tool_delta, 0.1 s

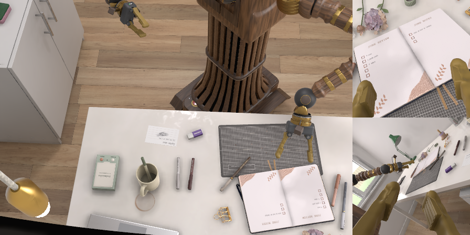R -189 1263 1066, 60 2 -80, -33 91 -23, 32. L 352 1360 555, -14 65 -75, -99 -6 14, 98. Camera 1484, -4 88 47, 100 5 0

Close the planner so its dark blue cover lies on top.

R500500500500500500500 L476444507506502495500
